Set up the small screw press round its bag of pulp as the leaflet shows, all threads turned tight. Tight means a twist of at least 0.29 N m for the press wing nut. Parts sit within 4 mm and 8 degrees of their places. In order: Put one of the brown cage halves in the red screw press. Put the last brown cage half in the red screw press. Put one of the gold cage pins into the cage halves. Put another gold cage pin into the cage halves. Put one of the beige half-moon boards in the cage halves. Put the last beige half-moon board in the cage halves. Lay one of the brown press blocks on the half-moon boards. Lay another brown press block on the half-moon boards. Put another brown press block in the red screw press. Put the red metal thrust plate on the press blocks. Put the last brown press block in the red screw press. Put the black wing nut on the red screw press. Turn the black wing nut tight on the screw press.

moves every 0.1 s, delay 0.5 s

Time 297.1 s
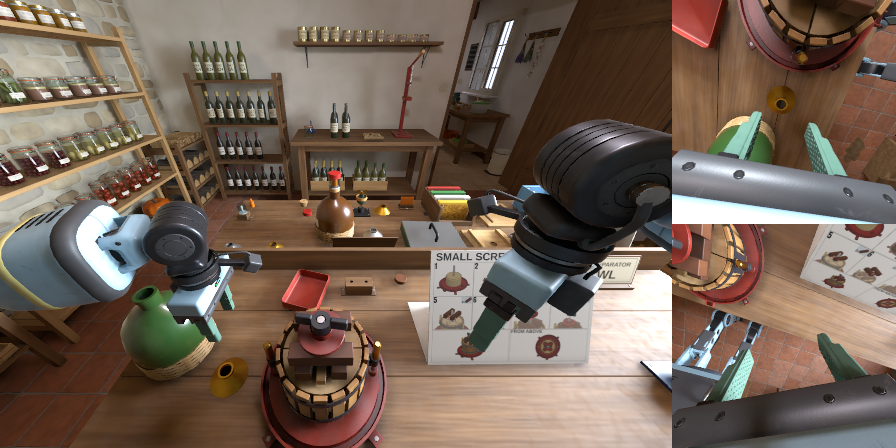C535 R555578292500600500584500554080e627532266 L445608313499600500500500400055e377556277

hold
hold
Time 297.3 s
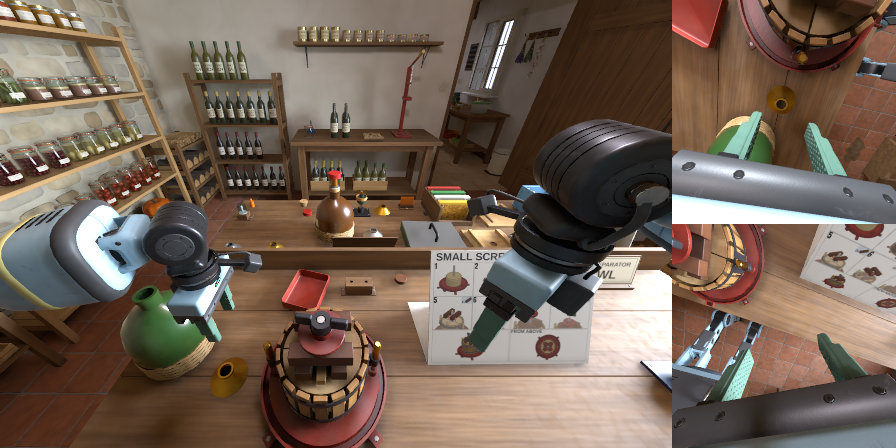C535 R555578292500600500584500554080e627532266 L445608313499600500500500400055e378556277

done
